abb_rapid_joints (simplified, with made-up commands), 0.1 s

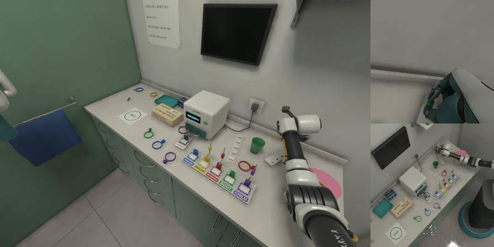R joints 43 28 55 1 -66 56, 606 -554 116, 24 12 -96, 43 -90 -1, 1, tips 15 36 124, 16 59 125, 6 45 62, -10 41 57, -22 42 51. Torso joints 456. Base. Camera 77 -9 669, 77 -2 -64, -3 -100 0
MoveAbsJ [43.2,27.9,54.6,0.6,-66.2,55.9], v10, fine, tool0;
g_MoveTo 1.3;
Set_thumb [15.4,36.2,123.9];
Set_index [16.3,59.4,124.6];
Set_middle [6.0,45.5,62.3];
Set_ring [-9.8,41.4,56.6];
Set_little [-21.8,41.9,51.2];
Set_torso [455.6];
Set_base [0.0,0.0,0.0];

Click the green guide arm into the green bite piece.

MoveAbsJ [43.7,23.5,60.5,-7.8,-78.4,64.1], v400, fine, tool0;
g_MoveTo 0.5;
Set_thumb [16.4,46.1,120.9];
Set_index [17.6,50.3,121.5];
Set_middle [6.0,45.5,62.2];
Set_ring [-9.8,42.8,55.9];
Set_little [-21.2,41.2,51.4];
Set_base [0.0,-0.1,0.0];
